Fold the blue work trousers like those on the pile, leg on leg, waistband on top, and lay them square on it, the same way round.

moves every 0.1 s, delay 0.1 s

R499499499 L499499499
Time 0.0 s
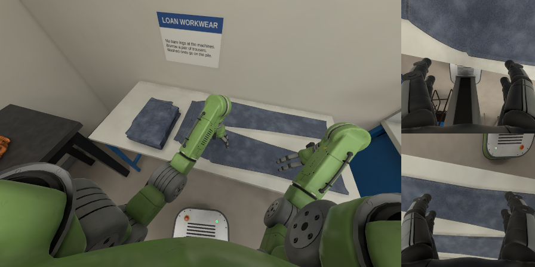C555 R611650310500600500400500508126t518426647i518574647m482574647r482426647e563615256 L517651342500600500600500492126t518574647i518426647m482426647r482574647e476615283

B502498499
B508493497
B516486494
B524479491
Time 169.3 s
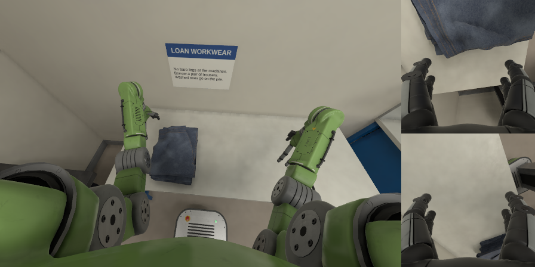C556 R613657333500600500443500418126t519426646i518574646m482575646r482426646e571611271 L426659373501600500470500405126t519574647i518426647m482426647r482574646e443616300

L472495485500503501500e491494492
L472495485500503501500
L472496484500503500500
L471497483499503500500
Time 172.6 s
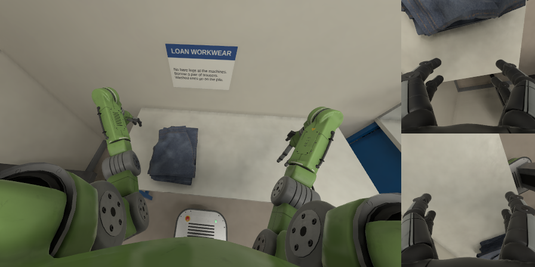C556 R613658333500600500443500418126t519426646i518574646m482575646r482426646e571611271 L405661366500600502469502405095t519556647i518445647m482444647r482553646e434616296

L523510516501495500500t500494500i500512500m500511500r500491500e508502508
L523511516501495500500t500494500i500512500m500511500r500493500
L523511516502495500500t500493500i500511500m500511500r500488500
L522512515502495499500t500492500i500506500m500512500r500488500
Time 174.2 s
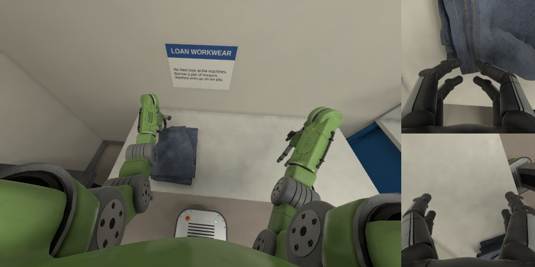C556 R613658333500600500443500418126t519426646i518574646m482575646r482426646e571611270 L436686390500600506490506401019t519517647i518482647m482483647r482517646e446621309

Lt500499500i500501500m500501500r500499500
L499499499t500503502m500496502r500503502
L499500499t500506502i500493503
L500502498
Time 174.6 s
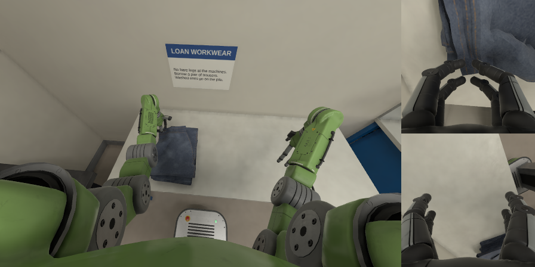C556 R613658333500600500443500418126t519426646i518574646m482575646r482426646e571611271 L437686390500600507490507401013t519515646i518486646m482487646r482514646e446622309

L500505497
L501508496499499500500
L501511495
L501512494
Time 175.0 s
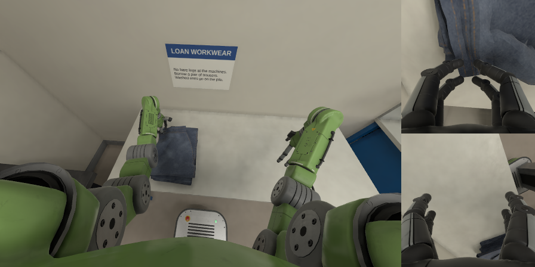C556 R613658333500600500443500418126t519426646i518574646m482575646r482426646e571611271 L437689389500600506491506401016t519516646i518484646m482485646r482515646e447623308

L501511494
L501509495499500500500
L501507496
hold
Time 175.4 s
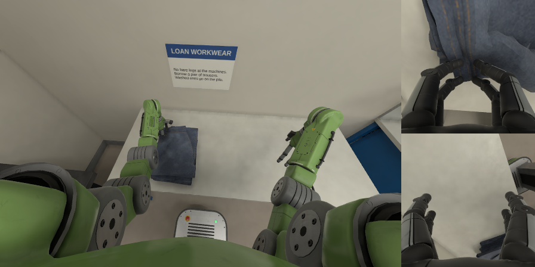C556 R613658333500600500443500418126t519426646i518574646m482575646r482426646e571611271 L437694387500600505491505401016t519516646i518484646m482485646r482515646e447624308

hold
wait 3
L500500499
L500501499
L500502499
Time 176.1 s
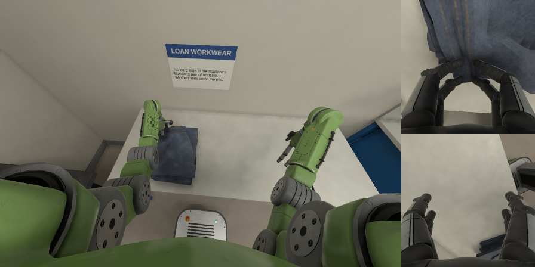C556 R613658333500600500443500418126t519426646i518574646m482575646r482426646e571611271 L438694387500600505491505401016t519516646i518484646m482485646r482515646e447624308

L499502499
hold
L499501499
L500502499
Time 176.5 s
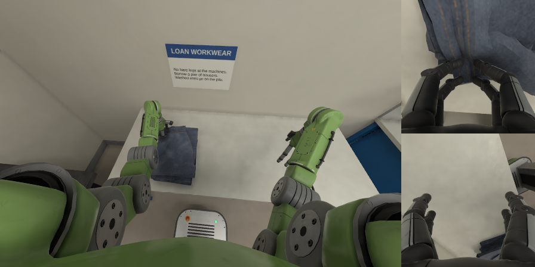C556 R613658333500600500443500418126t519426646i518574646m482575646r482426646e571611271 L437695387500600505491505401016t519516646i518484646m482485646r482515646e447624308

hold
L500501498
L500501498
L500502499
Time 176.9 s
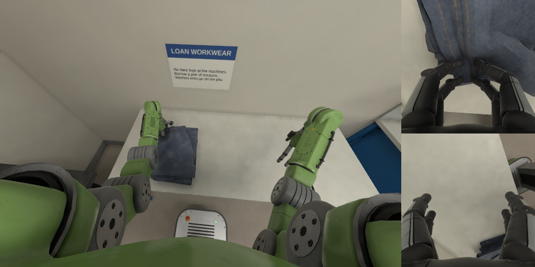C556 R613658333500600500443500418126t519426646i518574646m482575646r482426646e571611271 L437696387500600505491505401016t519516646i518484646m482485646r482515646e447624308

hold
L499501499
L499501499
Li500499500
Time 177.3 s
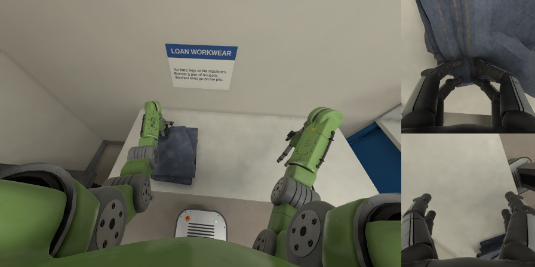C556 R613658333500600500443500418126t519426646i518574646m482575646r482426646e571611271 L437696387500600505491505401016t519516646i518485646m482485646r482515646e447624308

Lt500500501
hold
Li500499501
hold
L500500501
L500500503
L500500505i500498501
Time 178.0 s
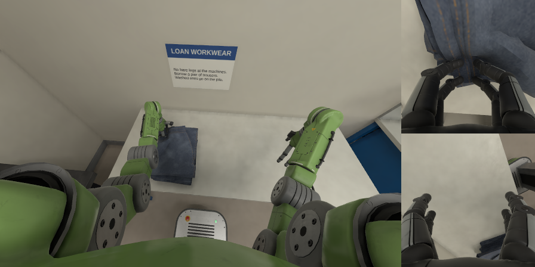C556 R613658333500600500443500418126t519426646i518574646m482575646r482426646e571611271 L437697388500600505491505401015t519516647i518485647m482485646r482515646e447624309

L500500506
L500500505t500500499
L499500505
L499500505t500499499
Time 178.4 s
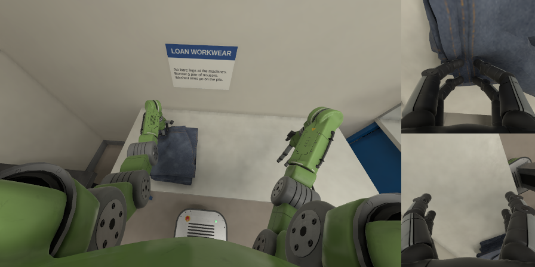C556 R613658334500600500443500418126t519426646i518574646m482575646r482426646e571611271 L438696390500600505491505401016t518516647i518485647m482485646r482516647e447622311

L500499506
L500500505i500497501
L500500505i500496501
L500499505
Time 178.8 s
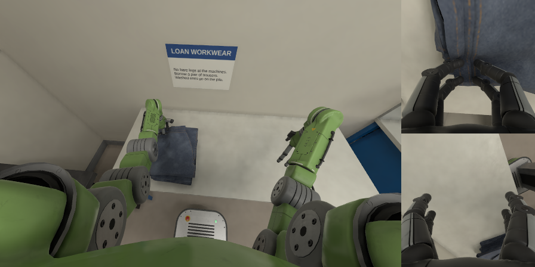C556 R613658334500600500443500418126t519426646i518574646m482575646r482426646e571611271 L437697393500600505491505401016t518517647i518485647m482485646r482516647e446620314

L500500505t500498500
L499499505i500497500
L499500504
L500500503
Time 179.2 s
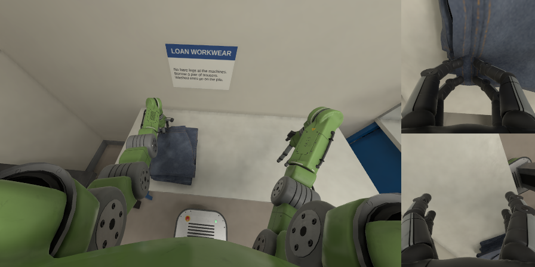C556 R613658333500600500443500418126t519426646i518574646m482575646r482426646e571611271 L437697395500600505491505401016t518516647i518483647m482485646r482516647e446617317

hold
hold
Li500500501
L500498499t500500499m500499501
L500493499m500499500
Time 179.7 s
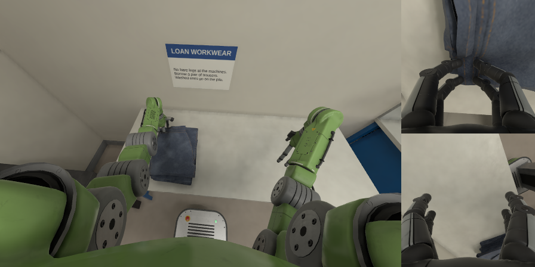C556 R613658333500600500443500418126t519426646i518574646m482575646r482426646e571611271 L437697396500600505491505401018t518516647i518482647m482485646r482516647e446616318

L500486499t500501500i500498500m500498500r500501500
L499477499t500501500i500499500
L498470499t500503500i500498499m500497500r500503500
L497470497500501500500t500506500i500496499m500494500r500506500
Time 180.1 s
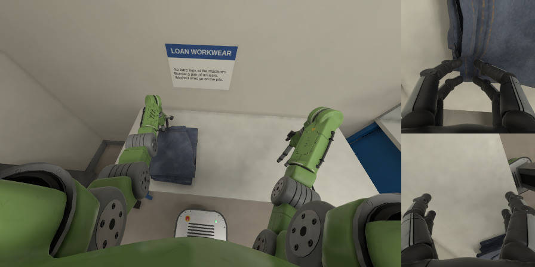C556 R613658333500600500443500418126t519426646i518574646m482575646r482426646e571611270 L437690396500600505491505401019t518517646i518482647m482483647r482517647e446616316

L497473496499502500500t500503500i500498499m500497500r500503500
L493475494499503500500t500507500i500494500m500493500r500507500
L489475492498503500500t500503500i500497500m500497500r500503500
L485477487498504500500t500508500i500492500m500492500r500508500
